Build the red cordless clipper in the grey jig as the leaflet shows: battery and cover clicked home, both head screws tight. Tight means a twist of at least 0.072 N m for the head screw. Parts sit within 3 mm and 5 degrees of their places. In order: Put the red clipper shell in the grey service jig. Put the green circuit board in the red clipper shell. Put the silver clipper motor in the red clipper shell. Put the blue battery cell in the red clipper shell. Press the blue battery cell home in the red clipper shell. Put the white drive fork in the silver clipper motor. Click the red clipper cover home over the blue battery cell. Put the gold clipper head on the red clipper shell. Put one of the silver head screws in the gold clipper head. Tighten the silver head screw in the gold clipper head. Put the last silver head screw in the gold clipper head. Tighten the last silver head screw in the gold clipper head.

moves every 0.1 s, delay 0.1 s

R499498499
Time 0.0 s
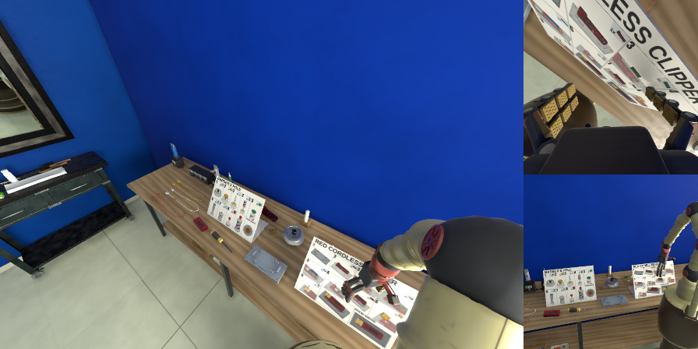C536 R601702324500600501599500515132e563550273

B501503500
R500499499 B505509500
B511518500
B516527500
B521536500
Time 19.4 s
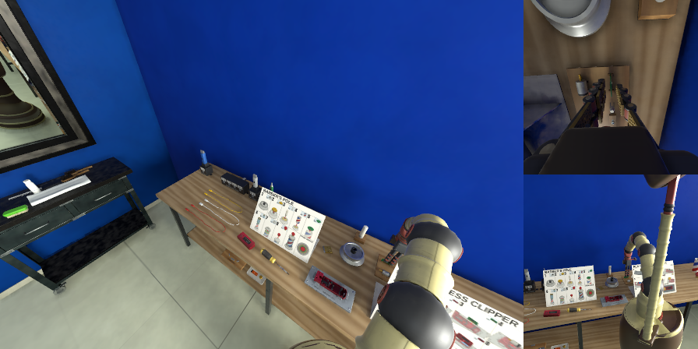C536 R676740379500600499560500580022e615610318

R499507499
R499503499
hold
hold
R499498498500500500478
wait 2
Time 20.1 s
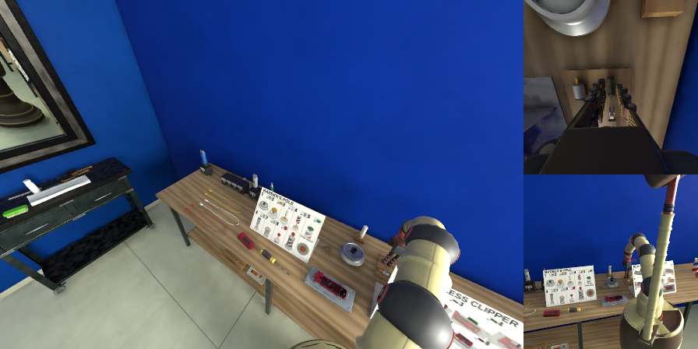C536 R676743378500600500559500580022e615612318

hold
hold
hold
hold
hold
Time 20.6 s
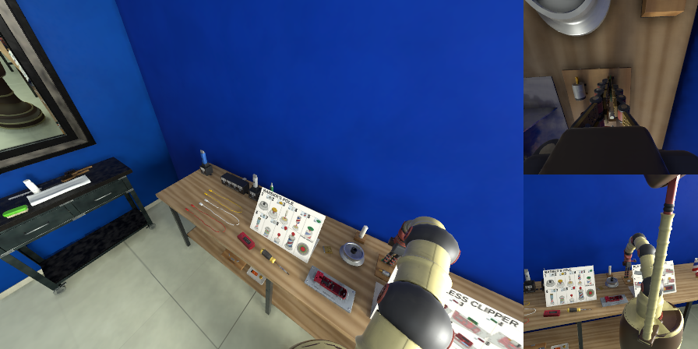C536 R676743378500600500559500580005e615612318

hold
hold
hold
hold
R499486499
R499473499
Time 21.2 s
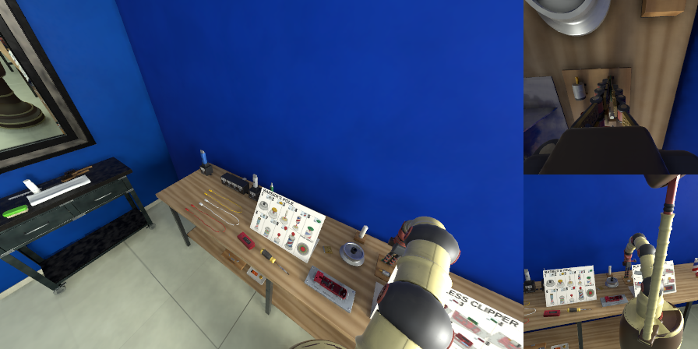C536 R676743378500600500559500580005e615611318

R497458501
R492452503
R481448512
R468451520
R459455526
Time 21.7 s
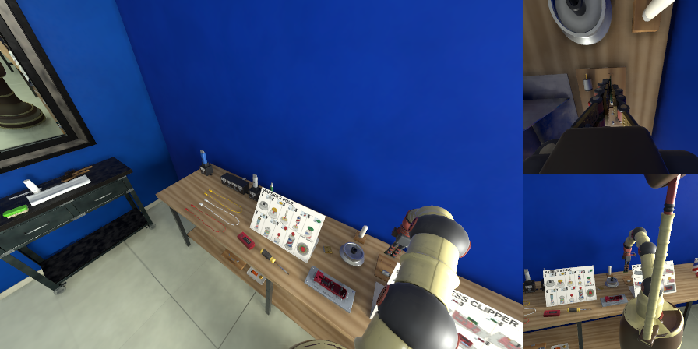C536 R670720383500600501559499580005e606594317

R454460526
R447467514
R442474499
R441483482500499501500
R443490469
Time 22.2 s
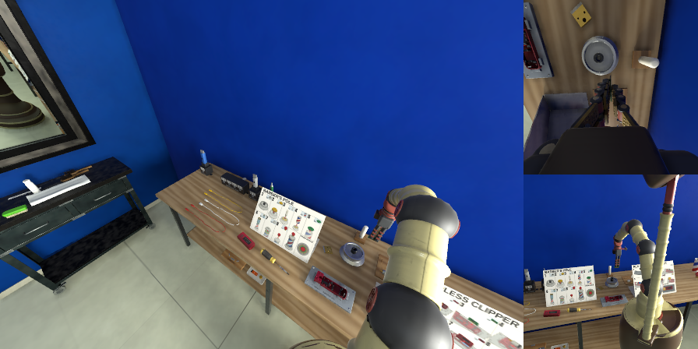C536 R643703389501600500559499581005e589576313

R446498461
R449504457
R450510455
R452514455
R455521457
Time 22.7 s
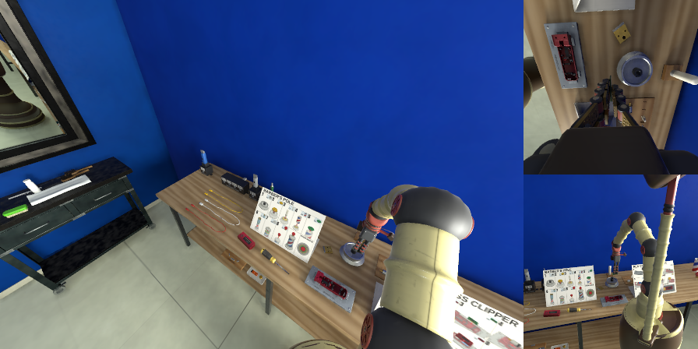C536 R616705369500600501559499581005e575563301

R459528459499499500500
R465536464
R472541471
R483541481500500501500
R492537491
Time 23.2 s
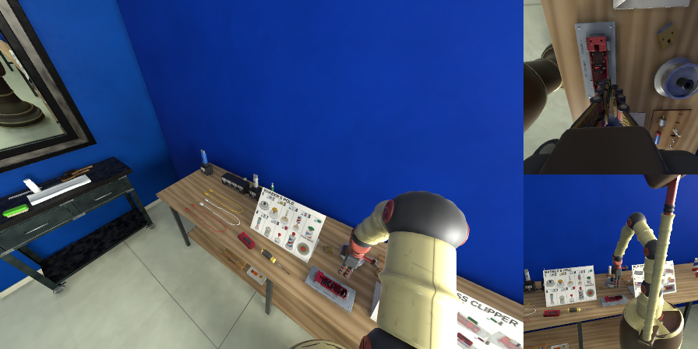C536 R597724351501600499558500581005e572567303

R497528496
R499519498
R499508498
hold
hold
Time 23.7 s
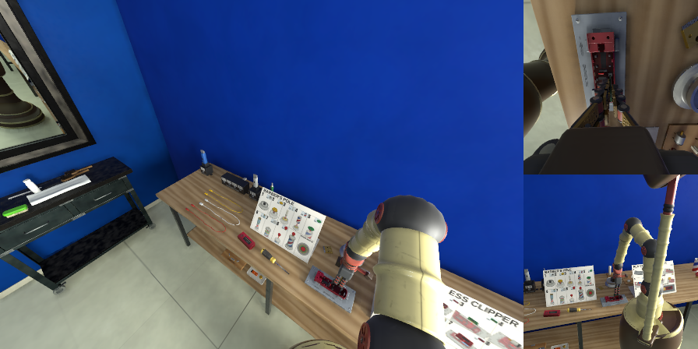C536 R596736349500600500558500581005e574573307

hold
hold
hold
R500499499
R500499499
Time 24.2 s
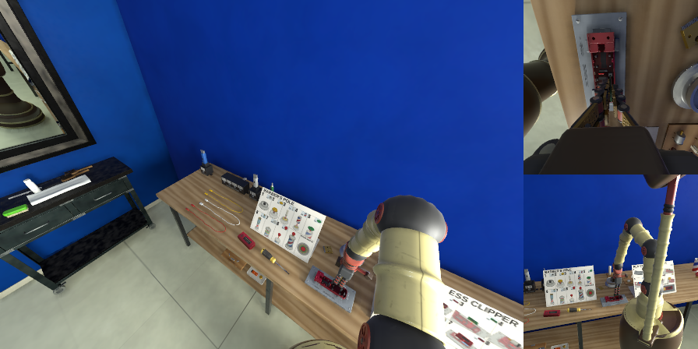C536 R596736349500600500558500581005e575573307

hold
hold
R500500499
R500502499
R500504499
R499504499
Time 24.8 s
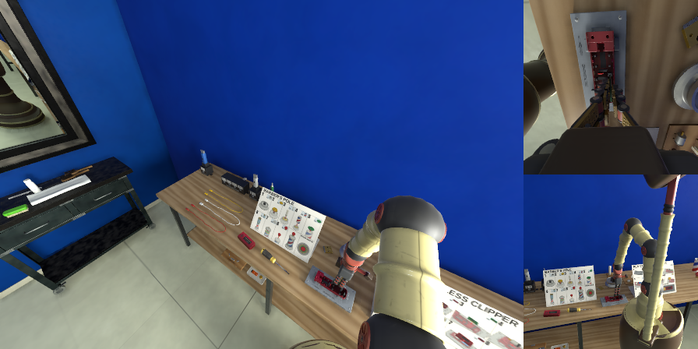C536 R597738349500600500558500581005e575575308

R499502499
hold
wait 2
R500500499
hold
R499499500
